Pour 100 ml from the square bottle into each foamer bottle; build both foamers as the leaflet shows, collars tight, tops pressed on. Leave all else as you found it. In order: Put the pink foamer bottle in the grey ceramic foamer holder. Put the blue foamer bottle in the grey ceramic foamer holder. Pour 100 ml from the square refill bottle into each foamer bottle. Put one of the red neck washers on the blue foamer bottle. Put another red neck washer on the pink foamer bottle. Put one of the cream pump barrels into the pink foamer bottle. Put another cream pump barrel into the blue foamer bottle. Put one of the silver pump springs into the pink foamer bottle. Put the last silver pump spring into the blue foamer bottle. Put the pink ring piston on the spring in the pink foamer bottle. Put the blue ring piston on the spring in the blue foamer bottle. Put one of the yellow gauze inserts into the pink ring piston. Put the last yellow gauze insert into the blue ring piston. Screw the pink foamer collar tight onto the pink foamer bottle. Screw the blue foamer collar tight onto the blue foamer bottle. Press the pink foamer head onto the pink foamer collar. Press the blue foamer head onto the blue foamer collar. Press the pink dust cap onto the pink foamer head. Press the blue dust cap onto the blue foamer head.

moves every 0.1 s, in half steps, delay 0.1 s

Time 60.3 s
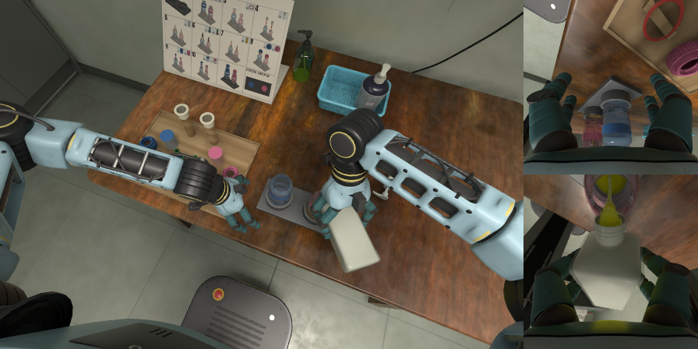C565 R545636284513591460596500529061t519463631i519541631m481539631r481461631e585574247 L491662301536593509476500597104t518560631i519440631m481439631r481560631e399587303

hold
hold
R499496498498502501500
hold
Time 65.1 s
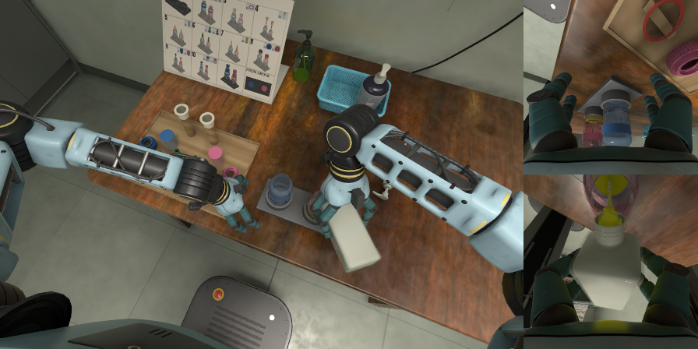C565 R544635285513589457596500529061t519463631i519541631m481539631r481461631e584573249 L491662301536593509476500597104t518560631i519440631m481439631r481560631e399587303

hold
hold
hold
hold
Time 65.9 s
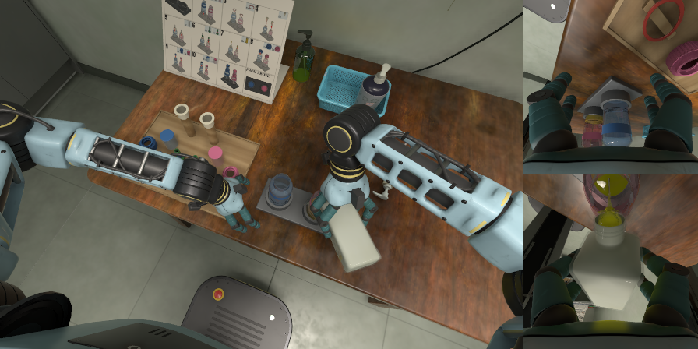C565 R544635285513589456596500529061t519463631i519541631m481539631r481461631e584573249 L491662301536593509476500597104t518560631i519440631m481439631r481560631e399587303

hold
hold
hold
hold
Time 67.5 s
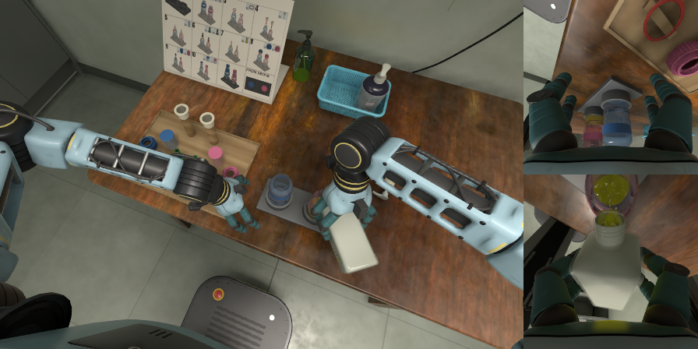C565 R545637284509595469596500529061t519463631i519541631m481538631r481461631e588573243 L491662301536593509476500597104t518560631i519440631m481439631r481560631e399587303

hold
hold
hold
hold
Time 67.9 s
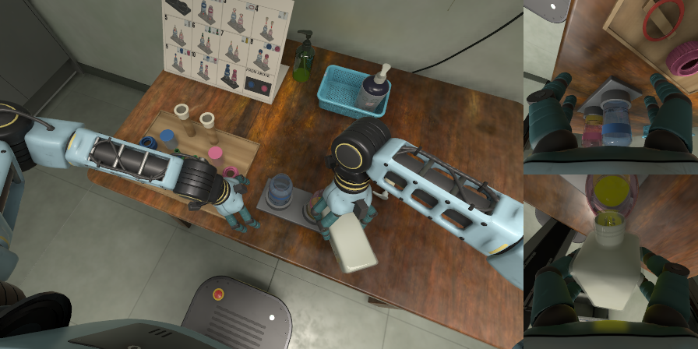C565 R545637284509595469596500529061t519463631i519541631m481538631r481461631e588573243 L491662301536593509476500597104t518560631i519440631m481439631r481560631e399587303

hold
hold
hold
hold
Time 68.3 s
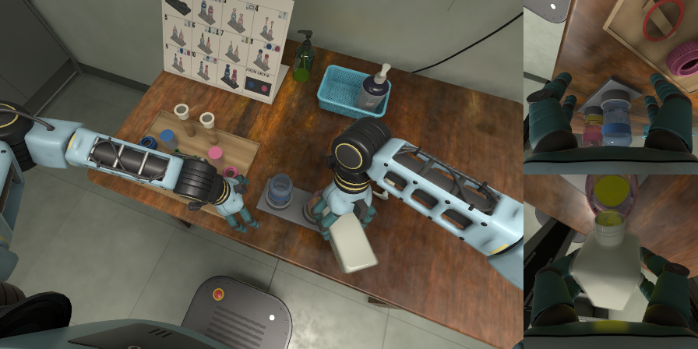C565 R545637284509595469596500529061t519463631i519541631m481538631r481461631e588573243 L491662301536593509476500597104t518560631i519440631m481439631r481560631e399587303

hold
hold
R499496496502500499500
R494488495509500502500
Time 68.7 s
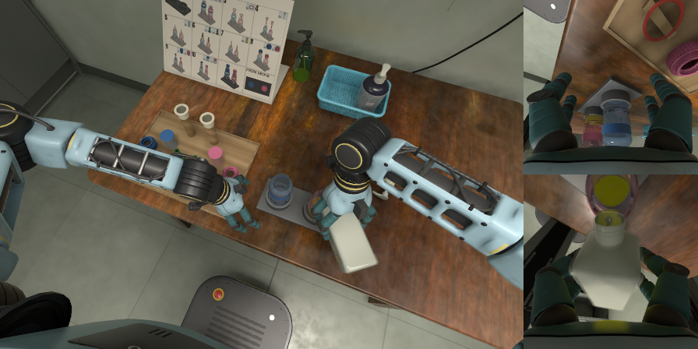C565 R545637284509595469596500529061t519463631i519541631m481538631r481461631e588573243 L491662301536593509476500597104t518560631i519440631m481439631r481560631e399587303

R486480494516500504500
R467482502516500504500
R449488511
R432494523e461494545
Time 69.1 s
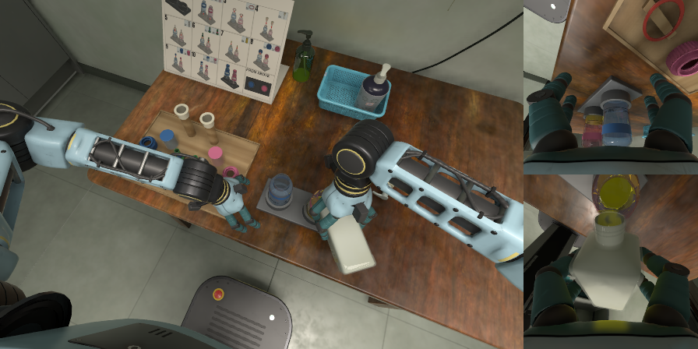C565 R541635284508597477596499529061t519463631i519541631m481538631r481461631e589572243 L491662301536593509476500597104t518560631i519440631m481439631r481560631e399587303

R423498530
R419498531
R421498530
R432500525498500501500
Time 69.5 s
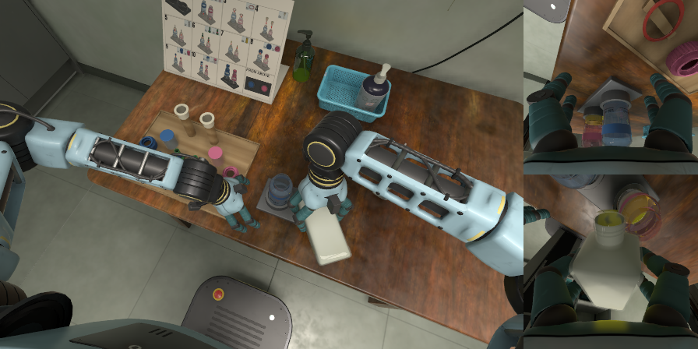C565 R527635290508597477596499529061t519463631i519541631m481538631r481461631e580572252 L491662301536593509476500597104t518560631i519440631m481439631r481560631e399588303

R446502521496500499500
R465508517484500496500
R477508515475500493500
R489502512468500491500
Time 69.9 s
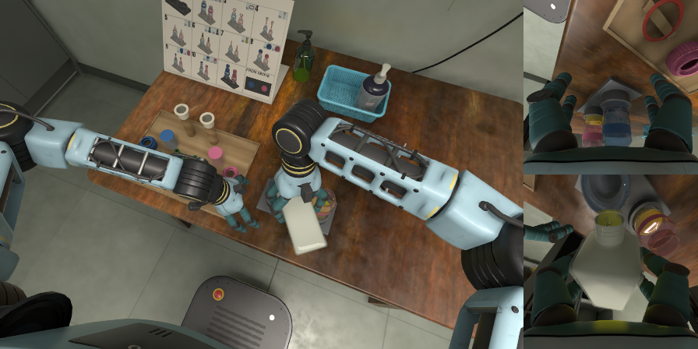C565 R520636293509595471596500529061t519463631i519541631m481538631r481460631e570574259 L491662301536593509476500597104t518560631i519440631m481439631r481560631e399588303

R495492510468500491500
R497488505472500492500e449498524
R498488501482500495500e463490517
R498490501491500497500e475486508
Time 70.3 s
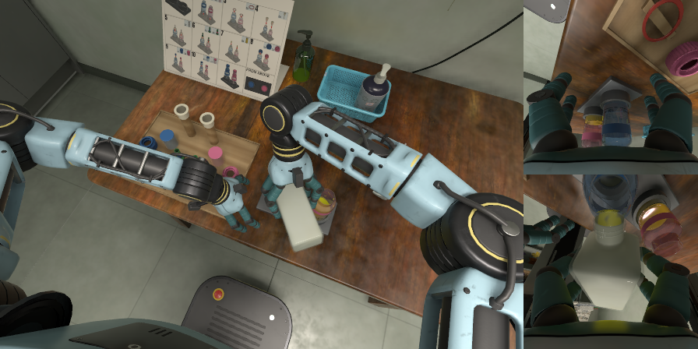C565 R519635295514588454596500529061t519463631i519541631m481538631r481460631e561575263 L491662301536593509476500597104t518560631i519440631m481439631r481560631e399587303

Re487484504
hold
R501498498499500498500
hold
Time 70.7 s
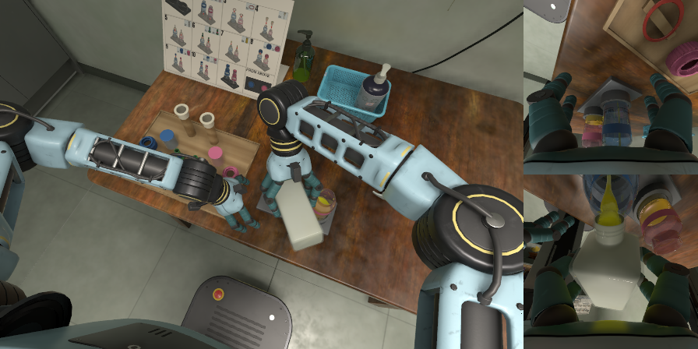C565 R518634295515586452596500529061t519463631i519541631m481538631r481460631e560573264 L491662301536593509476500597104t518560631i519440631m481439631r481560631e399588303

R501498498498500499500
hold
hold
R501496498
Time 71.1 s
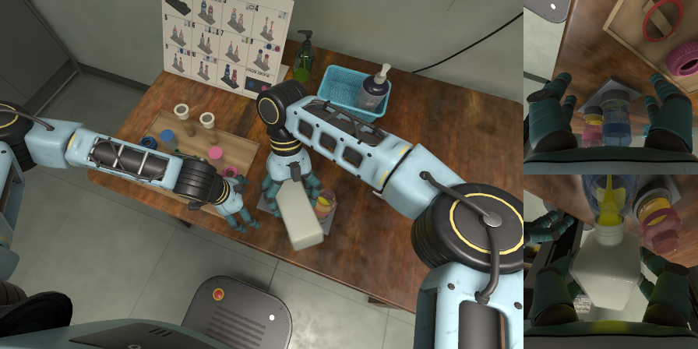C565 R519634295515586451596500529061t519463631i519541631m481538631r481460631e559573264 L491662301536593509476500597104t518560631i519440631m481439631r481560631e399588303

R499496498498500501500e492492502
Re490486503
hold
hold
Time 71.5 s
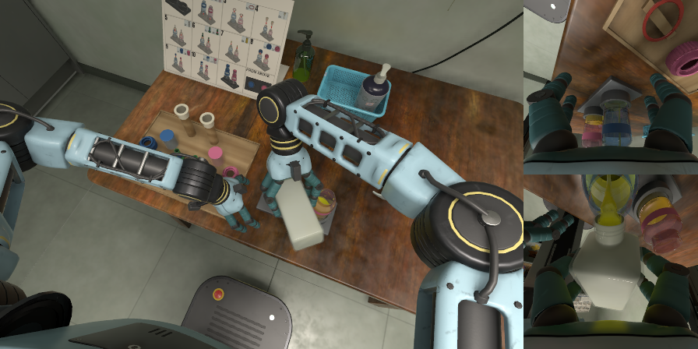C565 R518634295515585450596500529061t519463631i519541631m481538631r481460631e558571265 L491662301536593509476500597104t518560631i519440631m481439631r481560631e399587303

R501498498499500498500
hold
R501496498498500499500
hold
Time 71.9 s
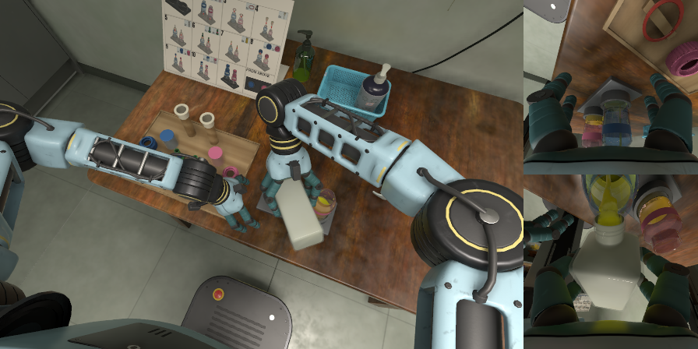C565 R519634295516585450596499529061t519463631i519541631m481538631r481460631e558571265 L491662301536593509476500597104t518560631i519440631m481439631r481560631e399587303

hold
hold
R499498498498500501500
hold
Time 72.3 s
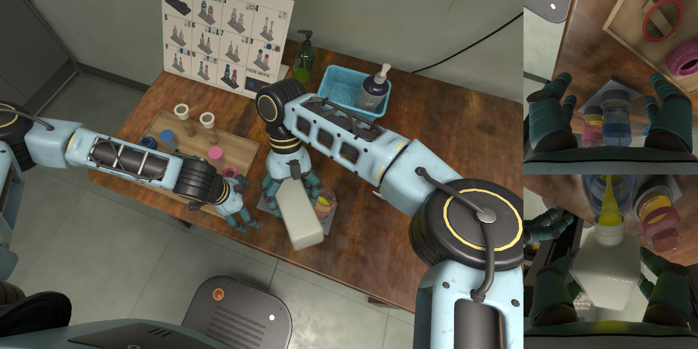C565 R519634295516584449596500529061t519463631i519541631m481538631r481460631e557571265 L491662301536593509476500597104t518560631i519440631m481439631r481560631e399587303

R499498498498500499500
hold
R501498498
hold
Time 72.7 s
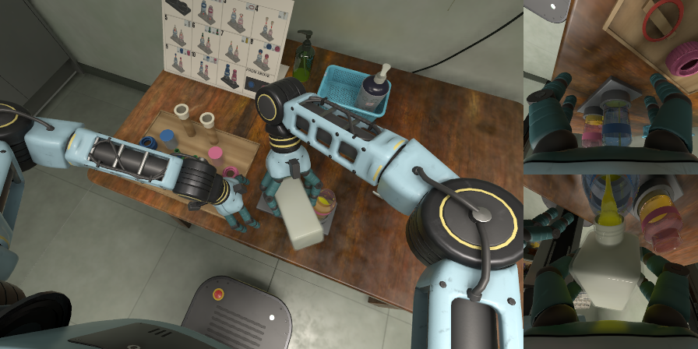C565 R518633295516584448596500529061t519463631i519541631m481538631r481460631e556571265 L491662301536593509476500597104t518560631i519440631m481439631r481560631e399587303

hold
hold
hold
hold
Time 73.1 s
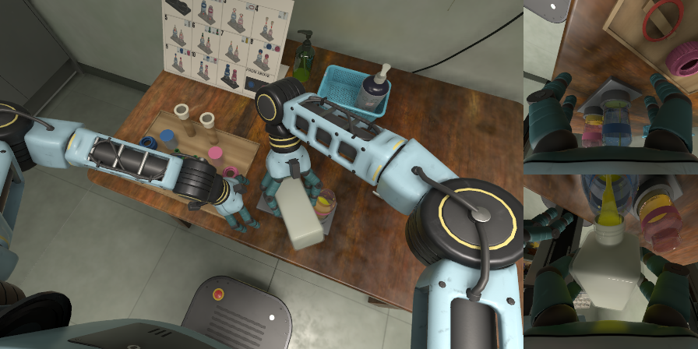C565 R518633295516584448596500529061t519463631i519541631m481538631r481460631e556571265 L491662301536593509476500597104t518560631i519440631m481439631r481560631e399587303

hold
hold
R500496500496500499500e486492502
R500494500493500498500e479494506
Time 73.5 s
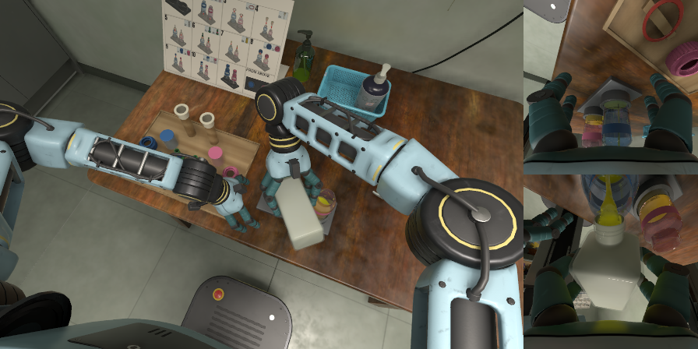C565 R518633295516584448596500529061t519463631i519541631m481538631r481460631e556571265 L491662301536593509476500597104t518560631i519440631m481439631r481560631e399587303

R500492500493500498500e477490507
Re485490505
R501496498498500499500
hold
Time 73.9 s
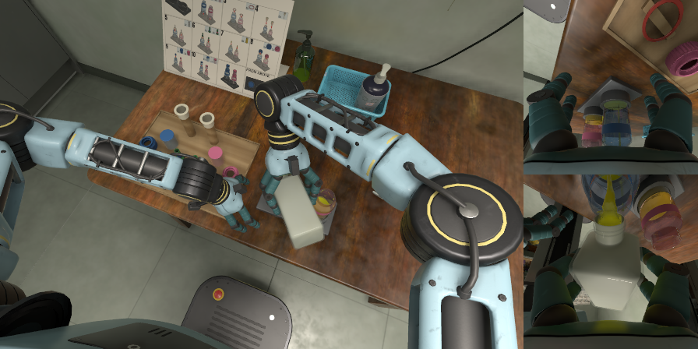C565 R518633295517581445596500529061t519463631i519541631m481538631r481460631e553569266 L491662301536593509476500597104t518560631i519440631m481439631r481560631e399587303

R501498498498500501500
R501498498498500501500
hold
R499496498498500499500
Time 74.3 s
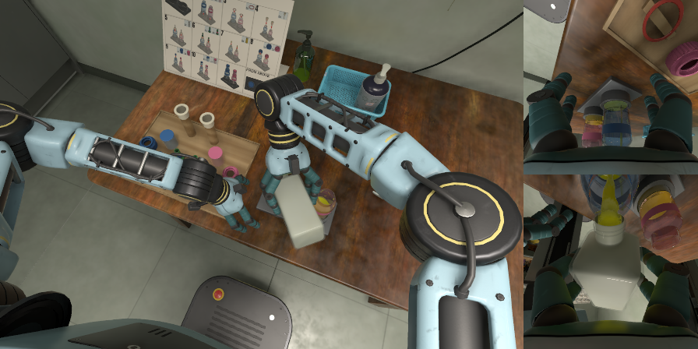C565 R518633295517581444596500529061t519463631i519541631m481538631r481460631e553569266 L491662301536593509476500597104t518560631i519440631m481439631r481560631e399587303

hold
hold
hold
hold
